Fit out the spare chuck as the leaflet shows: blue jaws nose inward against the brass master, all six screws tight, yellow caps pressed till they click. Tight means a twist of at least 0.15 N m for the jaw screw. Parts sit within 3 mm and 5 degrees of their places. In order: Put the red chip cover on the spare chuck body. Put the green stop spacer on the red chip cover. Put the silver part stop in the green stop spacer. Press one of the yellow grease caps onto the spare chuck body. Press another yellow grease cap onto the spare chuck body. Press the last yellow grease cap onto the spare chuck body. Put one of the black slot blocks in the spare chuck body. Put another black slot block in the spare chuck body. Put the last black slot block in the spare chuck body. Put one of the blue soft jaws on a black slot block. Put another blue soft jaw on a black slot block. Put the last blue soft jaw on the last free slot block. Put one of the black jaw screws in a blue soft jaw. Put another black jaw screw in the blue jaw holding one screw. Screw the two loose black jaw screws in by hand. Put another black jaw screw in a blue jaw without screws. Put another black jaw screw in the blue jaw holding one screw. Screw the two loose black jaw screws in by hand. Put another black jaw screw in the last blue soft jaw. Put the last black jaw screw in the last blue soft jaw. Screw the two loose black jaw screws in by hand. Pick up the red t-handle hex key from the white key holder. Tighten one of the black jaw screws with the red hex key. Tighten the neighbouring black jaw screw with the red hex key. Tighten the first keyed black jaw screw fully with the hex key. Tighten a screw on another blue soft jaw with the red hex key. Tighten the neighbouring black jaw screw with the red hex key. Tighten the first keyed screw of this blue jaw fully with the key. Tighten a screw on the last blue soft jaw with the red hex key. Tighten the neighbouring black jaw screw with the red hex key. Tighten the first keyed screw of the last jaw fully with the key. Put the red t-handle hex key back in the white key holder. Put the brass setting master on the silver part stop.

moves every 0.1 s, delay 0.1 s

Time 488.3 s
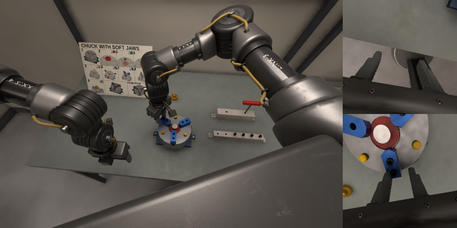C556 R485645341501600501442501419034e539548350 L447638292500600500600500491069e395541305 E483556

R517499481
R517499482
R514499490
R510500499
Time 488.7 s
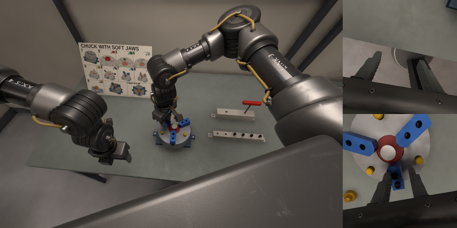C556 R492645337500600501442501419032e544548351 L447637292500600500600500491069e395541305 E483556

R506500502
hold
hold
hold
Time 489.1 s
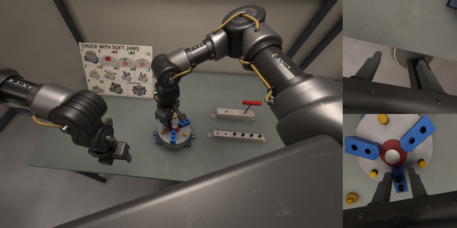C556 R493645338500600500442500419032e545549351 L447637292500600500600500491069e395541305 E483556

R506489499
R516479498
R535484497e534485502
R553496496e549493501
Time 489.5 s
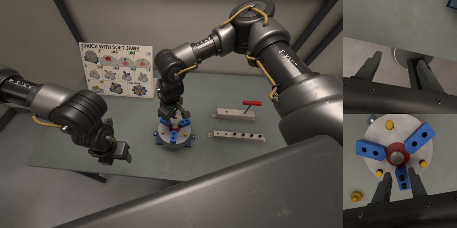C556 R501639337500600501442500419032e553544352 L447638292500600500600500491069e395541306 E483556

R562503496e557500498
R563505496e559503494
R563507496
R561508495
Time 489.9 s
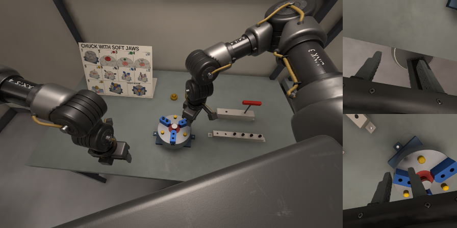C556 R526641336499600501442500419032e579545350 L447638292500600500600500491069e395542305 E483556

R561510494
R560511495
R561513495e561508470
R561513495e561507463
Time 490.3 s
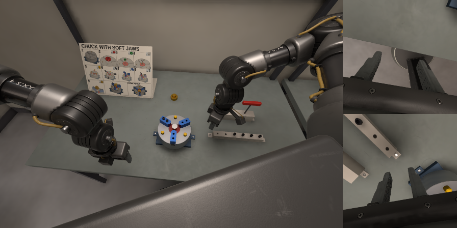C556 R552646333500600500442500419032e606549339 L447638292500600500600500491069e395542305 E483556

R560512495e558506458
R557512495
R542514497
R527516498
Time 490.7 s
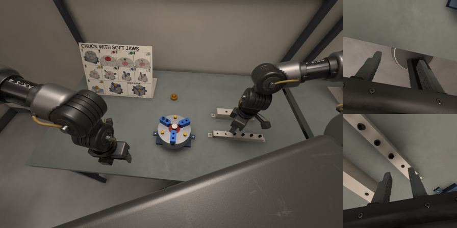C556 R575651332499600500442500419032e627552322 L447637292500600500600500491069e394541306 E483556

R511510500
R503503500
hold
hold
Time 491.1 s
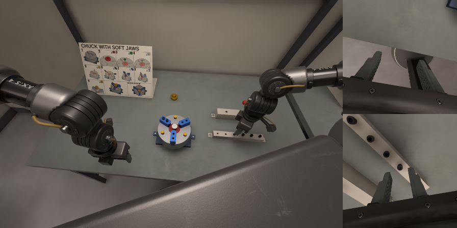C556 R578654331500600500442500419032e630553319 L447638292500600500600500491069e395541305 E483556

hold
hold
R499511501
R498520501
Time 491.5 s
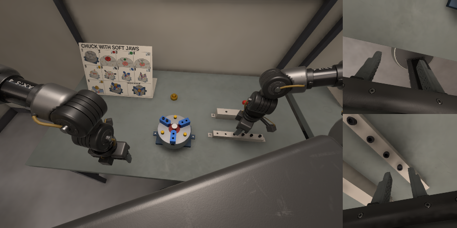C556 R578656331500600500442500419032e629554320 L447637292500600500600500491069e395541305 E483556

R499522501
R500518501500500500468e496513502
R500511500e498510500
hold
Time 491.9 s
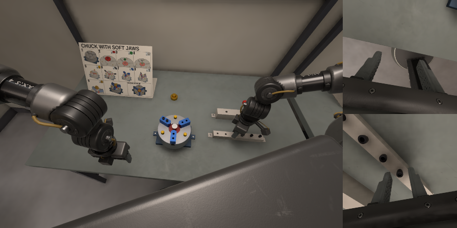C556 R578663331500600500442500419032e627559321 L447637292500600500600500491069e395541305 E483556

hold
hold
hold
hold
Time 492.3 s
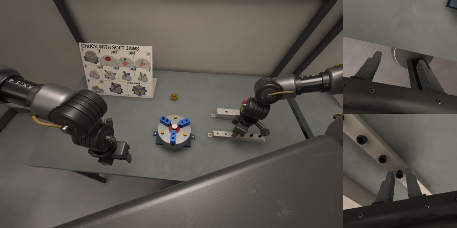C556 R578663332500600500442500419015e627559321 L447637292500600500600500491069e395541305 E483556

hold
R500497500
R500485500
R496472499500498500500
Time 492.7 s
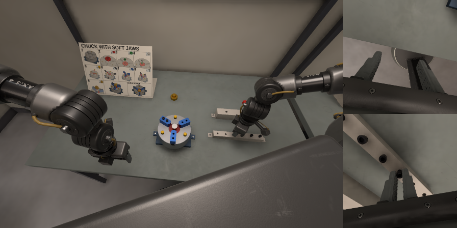C556 R578661332500600500442500419011e628558320 L447637292500600500600500491069e395541305 E483556

R479468497500485499500
R461471495499470499500
R447477495499460499500
R441480495499456500500e445489544
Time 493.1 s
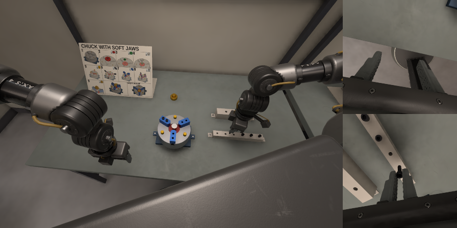C556 R564649330500600500476500403011e618553331 L447637292500600500600500491069e395541306 E483556

R439481494500454500500e436487543
R440481494500454500500e432487537
R441482492500455500500e429479531
R440481493499455501500e427474522
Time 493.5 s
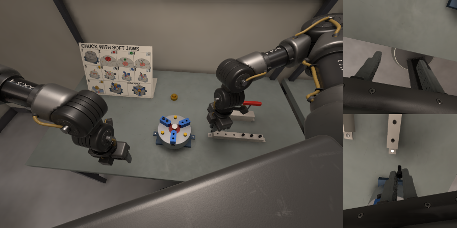C556 R538641328501600500542500409011e589547347 L447638292500600500600500491069e395542305 E483556

R439481494499454500500
R441482494500455500500
R440480494500455501500
R445484493499458501500
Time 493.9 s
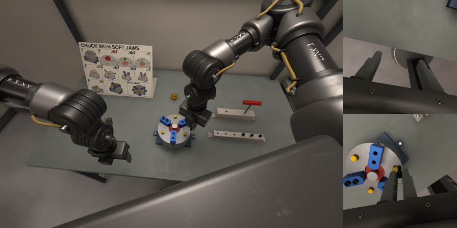C556 R513632325501600500590499456011e560538351 L447637292500600500600500491069e395541305 E483556

R458493495500467500500e456492498
R472501497500478500500e470498498
R487504499500489501500
R496502500
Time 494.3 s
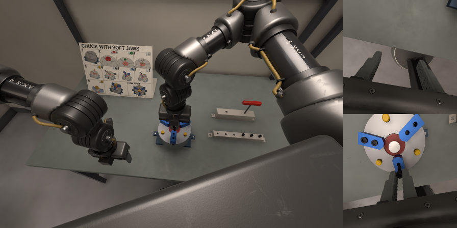C556 R500632324501600500599499490011e547537351 L447638292500600500600500491069e395541306 E483556

hold
hold
R501508499499500499500
R501515498498500499500
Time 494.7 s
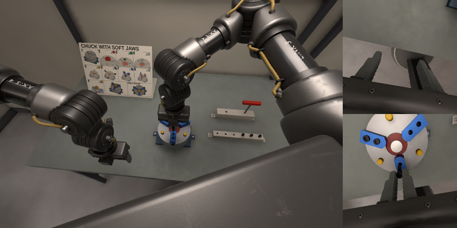C556 R499633324501600499600499490011e547538351 L447637292500600500600500491069e395541306 E483556

R501516499
R501513500
R501514500
R501516500500500500500
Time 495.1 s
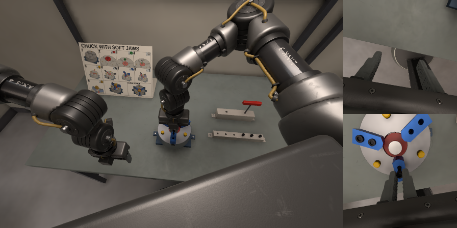C556 R500639323501600498599499490011e546544351 L447637292500600500600500491069e395541305 E483556

R500515499
R500511500
R500505500
hold
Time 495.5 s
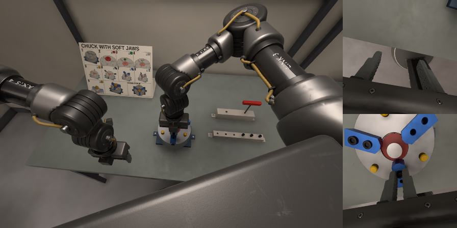C556 R500644323501600498600499490011e546548352 L447637292500600500600500491069e395541305 E483556

hold
R500501500500500500516
hold
hold
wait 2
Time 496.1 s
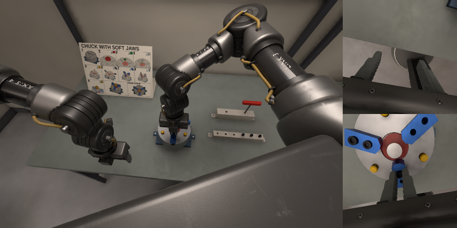C556 R500644323501600498600499490018e546548352 L447637292500600500600500491069e395541306 E483556

hold
hold
hold
R504494500500499500506
R512484501500496500500
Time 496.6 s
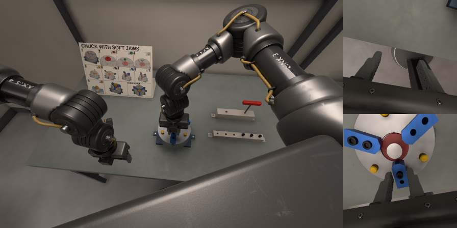C556 R500644323501600498600499490033e547547352 L447637292500600500600500491069e395541305 E483556

R527484502500491500500
R547493504500484500500e545489501
R560502505500480500500
R565506505500479500500
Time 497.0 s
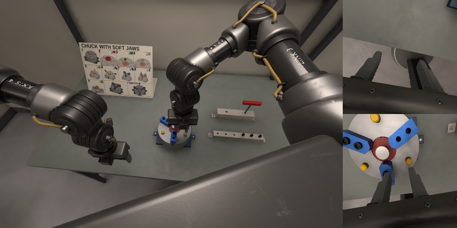C556 R515640325501600498600499508033e565543352 L447638292500600500600500491069e395541306 E483556

R564508505500479500500
R564509505501478500500
R563510505501478500500e573509475
R563511504500479500500e572507468
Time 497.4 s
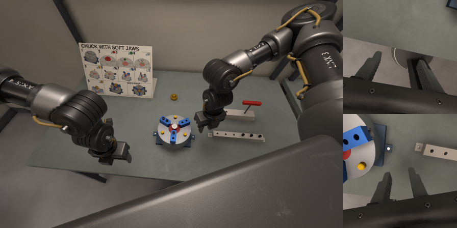C556 R541643327501600499592499538033e595547344 L447638292500600500600500491069e395541305 E483556

R564511505500479500500
R563511505501478500500
R563511505501478500500
R561510505500478500500
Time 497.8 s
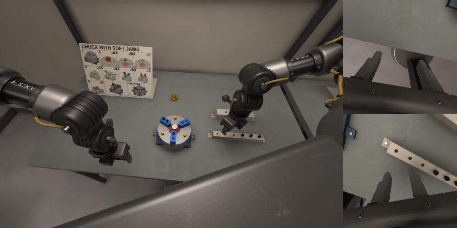C556 R568649329501600500576500565033e624551325 L447639292500600500600500491069e395542305 E483556

R553512504500481500500
R536514502501487500500
R520512501501493500500
R507506501
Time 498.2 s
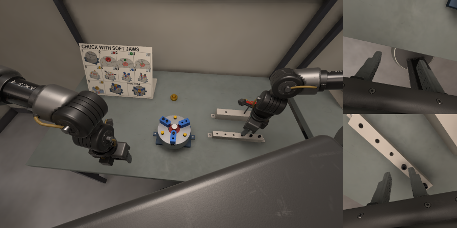C556 R588654330500600500559500581033e636554310 L447638292500600500600500491069e394542306 E483556

hold
R499500501
hold
hold
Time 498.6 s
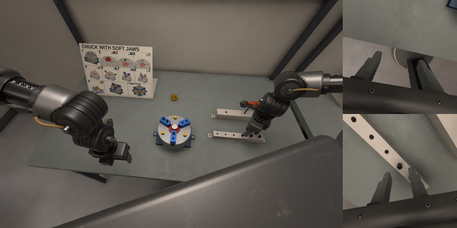C556 R589655331500600501558499581033e637554310 L447638292500600500600500491069e395542305 E483556

R499510500
R498520500499500500500
R499522500
R500518501500500500467
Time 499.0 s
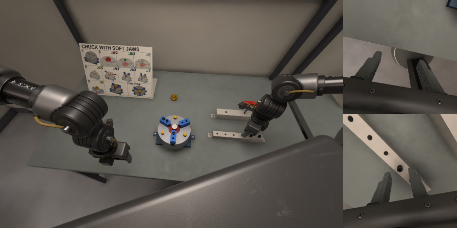C556 R588661331500600500558500581033e635556313 L447638292500600500600500491069e395542306 E483556

R500510500
hold
hold
hold
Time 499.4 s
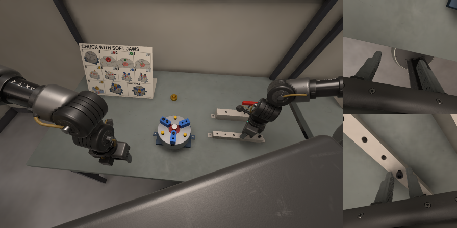C556 R588664331500600500558500581012e634557313 L447638292500600500600500491069e395542306 E483556

hold
R500498500
R500486500
R496473499500501500500
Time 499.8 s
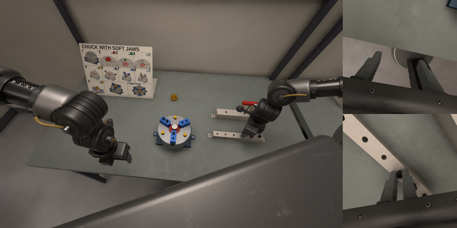C556 R589663330500600500558500581011e635556312 L447638292500600500600500491069e395542305 E483556

R480469497500507500500
R462472494499513499500
R448478494499516499500
R442482493499518500500
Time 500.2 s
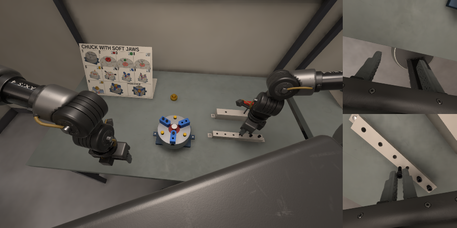C556 R578651329500600500568500573011e627553322 L447638292500600500600500491069e394542306 E483556

R440484492500520500500e445492551
R441484491500520500500e436488549
R441483491500520500500
R440483491500520500500
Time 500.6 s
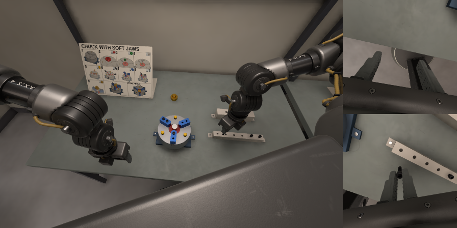C556 R553644326500600500586500551011e602549341 L447638292500600500600500491069e395542305 E483556

R441484491500520500500
R441484492500520500500
R441484492499520501500e430482512
R441484491499520501500e429471505
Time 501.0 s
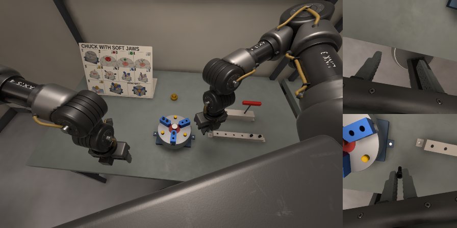C556 R527637322501600500597499524011e570542351 L447638292500600500600500491069e395542305 E483556

R443484491500520500500e433471500
R445485492500519500500e442480496
R457494493500514501500e459494496
R474503496500509501500e473502496
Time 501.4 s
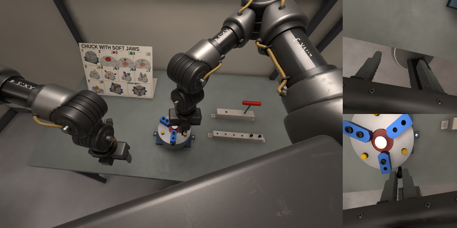C556 R504631319501600500600499496011e546534350 L447638292500600500600500491069e395542306 E483556

R489505499e489504499
R498502500500502500500
hold
hold
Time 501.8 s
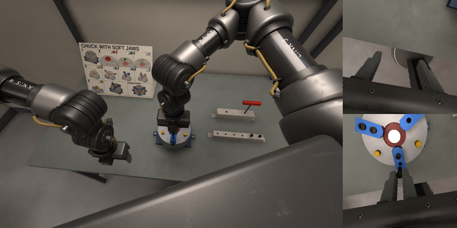C556 R499632318500600500599500490011e542534350 L447638292500600500600500491069e395541305 E483556

R499508500503499500500
R500515500505499500500
R501516499504500500500
R501513500
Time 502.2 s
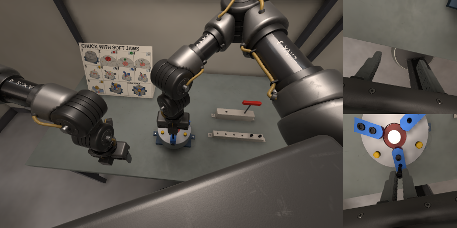C556 R499636318501600504600500491011e539538350 L447638292500600500600500491069e395541305 E483556

R500515500
R500517500
R500514500
R500510500
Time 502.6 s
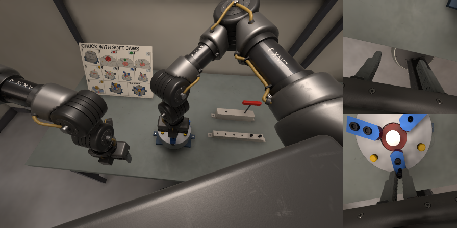C556 R499642318501600505600500490011e538544350 L447638292500600500600500491069e395541305 E483556

hold
hold
R500501500
hold
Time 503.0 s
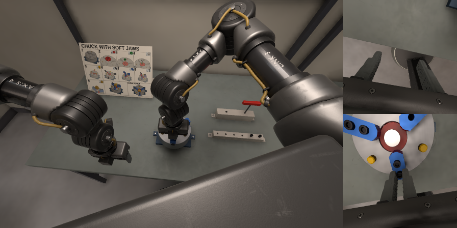C556 R499644318500600505600500490011e538545350 L447638292500600500600500491069e395541306 E483556

R500501500500500500521
hold
hold
hold
R501499499
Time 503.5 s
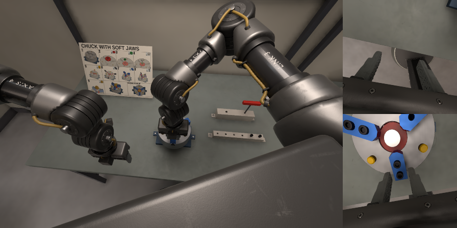C556 R499644318501600505600500490032e538545350 L447638292500600500600500491069e395541305 E483556

R503500496498500500500
R506502493495500501500
R509502494
R511501499
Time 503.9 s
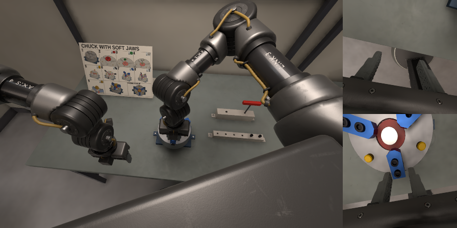C556 R501645316500600500600500490032e542547351 L447638292500600500600500491069e395541305 E483556

R508500509
R507500518
R507500522
R506500523
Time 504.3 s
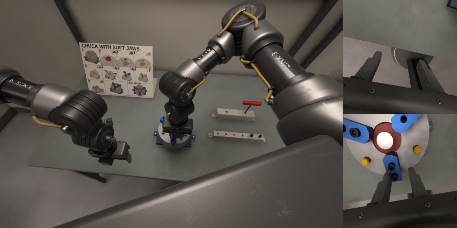C556 R503645321499600500600501491033e549547352 L448638292500600500600500491069e396541306 E483556

R500500517
R494500506
R493500484e478498497
R496500467
